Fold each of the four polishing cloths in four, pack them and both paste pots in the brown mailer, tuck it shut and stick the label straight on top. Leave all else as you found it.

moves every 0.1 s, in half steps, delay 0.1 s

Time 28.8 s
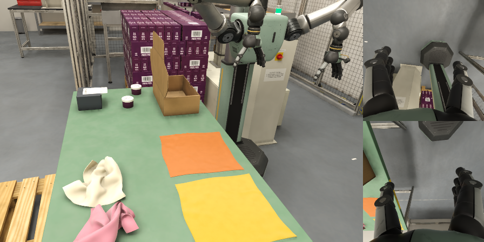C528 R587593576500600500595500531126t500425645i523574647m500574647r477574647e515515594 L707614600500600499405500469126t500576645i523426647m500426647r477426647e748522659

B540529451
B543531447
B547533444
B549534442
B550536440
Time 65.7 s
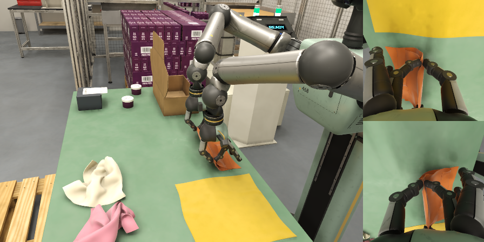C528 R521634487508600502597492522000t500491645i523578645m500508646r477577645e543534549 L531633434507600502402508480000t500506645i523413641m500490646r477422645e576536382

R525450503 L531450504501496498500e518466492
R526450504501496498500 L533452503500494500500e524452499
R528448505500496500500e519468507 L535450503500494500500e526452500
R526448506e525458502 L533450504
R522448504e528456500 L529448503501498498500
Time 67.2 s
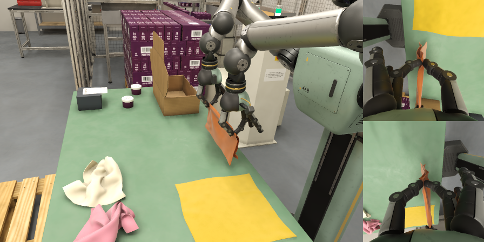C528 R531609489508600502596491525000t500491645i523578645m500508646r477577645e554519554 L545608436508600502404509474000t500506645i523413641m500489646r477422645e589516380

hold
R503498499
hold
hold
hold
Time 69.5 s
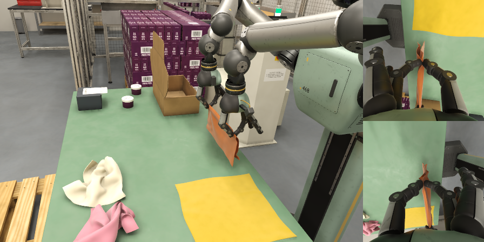C528 R531611489509600502596490526000t500491645i523578645m500508646r477577645e553520553 L545610436509600503404510475000t500506645i523413641m500489646r477422645e588517380

R476536495503500493500 L478536491502500494500
R473532493503500493500 L474532490503500493500
R471530491503500493500 L472530489501500492500
R471528491502500494500 L470528490500500494500
R471530493502500494500 L470530490502500494500
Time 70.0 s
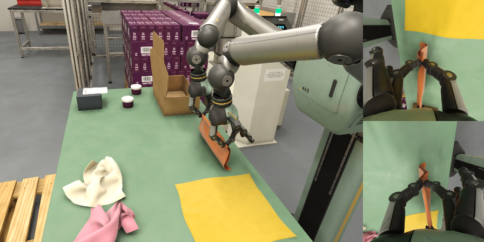C528 R523621487517598505595482526000t500491645i523578645m500508646r477577645e546526543 L537621434517598504405518475000t500506645i523413641m500489646r477422645e580525385

R469528492500500494500 L470530490502500494500
R470528490500500494500 L470530490502500494500
R471530491501500496500 L470528490501498496500
R470530490501500496500 L470528488501500496500
R470528490501500496500 L470528490501500496500
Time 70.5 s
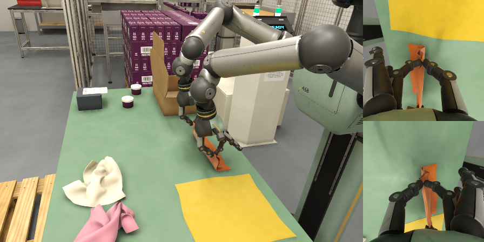C528 R515628485522597506594477525000t500491645i523578645m500508646r477577645e542530536 L529628432522597506406523475000t500506645i523413641m500489646r477422645e576531390

R469528492501500496500 L468528489501500496500
R469528492501500496500 L468528489500500496500
R469528492501500496500 L470528490500500496500
R470526490501500496500 L470528490501500496500
R475520492 L476520490
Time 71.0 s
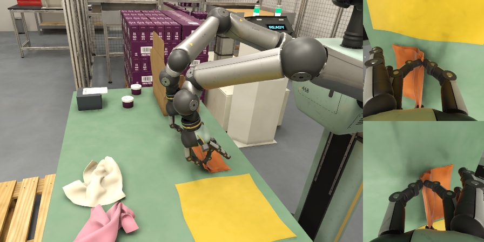C528 R504637482527596507593472525000t500491645i523578645m500508646r477577645e538539521 L519637429527596507407528475000t500506645i523413641m500489646r477422645e569541402

R483514493501500498500 L484512491500500500500
L495506496
hold
hold
hold
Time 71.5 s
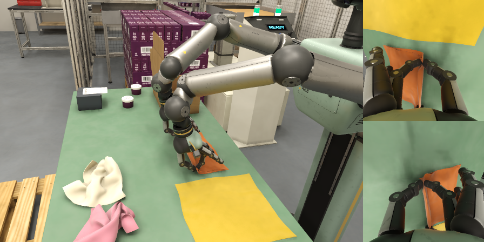C528 R501640481528596508592470525000t500491645i523578645m500508646r477577645e537541518 L515640428528596507407529476000t500506645i523413641m500489646r477422645e568544405

R500498500499500502500m500462473 L501498498t500474483
R498498499t500518489i500506497m500472483r500507497 L499498497t500483489i500496497m500528483r500494497
Rt500499497i500514492m500496496r500518491 L501498498499500502500t500503497i500493495m500506495r500483491
R500496500499500502500t500485499i500521487m500514500r500518489 L501496498t500518500i500487490m500489500r500482489
R498496499t500483500i500515491m500518501r500515489 L499496497t500520500i500487490m500485501r500485490
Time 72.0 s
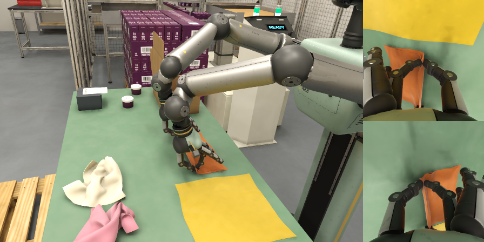C528 R500640481528596507593471525000t500490645i523583642m500508646r477585642e537541518 L515640428527596507407528476000t500507644i523410639m500490646r477416642e568544405

R499496497499500502500t500483501i500510493m500519502r500510492 L499498497499500502500t500519501m500484502
R501498498t500491501i500506495m500509501 L501498498t500509500m500492501r500494495
R499496497501500503500t500497500m500502500r500504497 L501496498499500502500t500503500m500498500
L500496500
R501496498499500504500i500504496 L500496500500500504500m500501500r500496496
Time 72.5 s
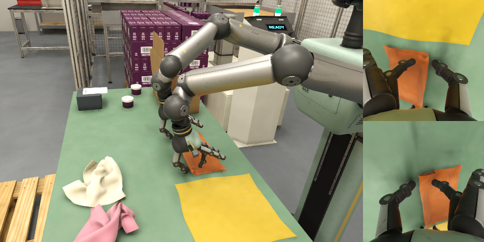C528 R499639481526596507593473525034t500474645i523599632m500525646r477602630e537541518 L514639427526596507407527475033t500526645i523398629m500475646r477402634e568544406

R500492500498500506500m500499500 L501492498500500506500
R500484500497500507500 L503484497497500507500
R503476499498498510500e507478514 L506478500496498509500t500499500r500498498
R503470499497498512500 L510472502497496512500
R503472497498494510500 L516472502498494510500r500498498
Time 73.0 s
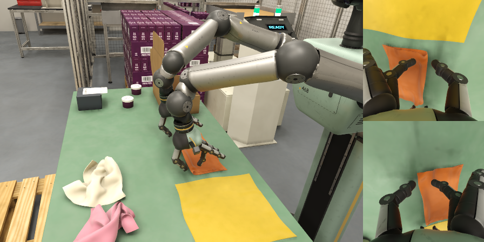C528 R498636481520598506594479526032t500474645i523599632m500524646r477602630e538537522 L513636428521598505406521474032t500526645i523398629m500476646r477403634e570540402

R502476494496490509500 L519476506499490508500
R502482494498490506500 L517482507498490506500r500496497
R501488496499492504500 L515488506499492504500
hold
R502496501500498500500 Lr500496496
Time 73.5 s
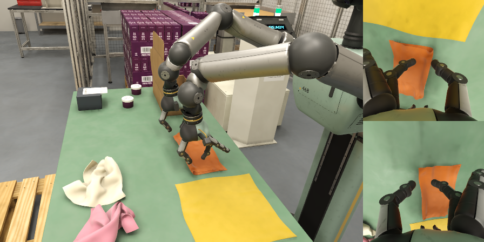C528 R498631480513599505593486533032t500474645i523599632m500524646r477602630e540532525 L517631429513599504407514467031t500526645i523398629m500476646r477403634e573535394

L503498499r500496496
hold
R503498499 L504498500500498500500r500497498
R500498496499494502500 L511496504501492503500
R499496491497486501500 L520496510501486503500r500496496
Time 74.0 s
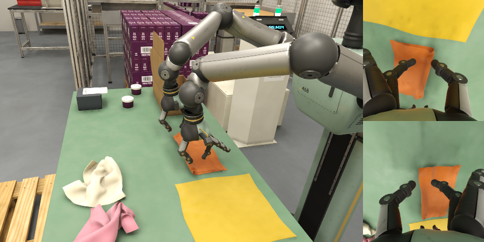C528 R498631480513599505593486534032t500474645i523599632m500524646r477602630e540532525 L517631429513599505407514465031t500526645i523398629m500476646r477400632e574534392

R498492484497478501500 L529494514503478503500r500498498
R495492481497472503500e496510483 L535494520504470506500
R496492479495468502500 L535494525503468508500
R499494480496468500500 L533494526502468505500e509502473
R500496478496468500500 L530494527502468505500
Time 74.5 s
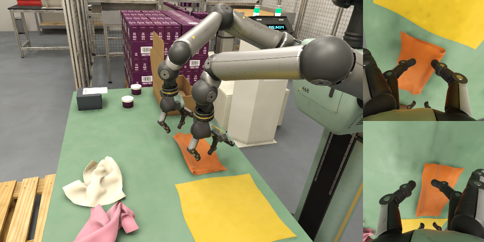C528 R496630476511599504584488554032t500474645i523599632m500524646r477602630e540533523 L524630434507599509416511446031t500526645i523398629m500476646r477398629e576535383

R503496477496468500500e498506478 L527494528503468508500
R503496475496468500500e497512486 L524496527503468508500
R505498476496468500500 L521498528502466505500
R506498479496470500500 L519498527500468504500
R506498479496468500500 L519498529502468505500
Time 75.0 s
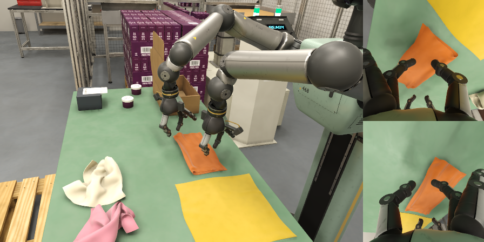C528 R496629469510599503563491577032t500474645i523599632m500524646r477602630e540533518 L530629442498599512436508423031t500526645i523398629m500476646r477398629e578536377

R511498478496468499500 L516498530501468507500
R514498475496468499500e499506480 L515500527500468506500
R513500477496468499500e497512486 L511500526500468506500
R514502480496468499500e498510484 L509502527500466506500
R516502481496468499500 L506504528500468506500
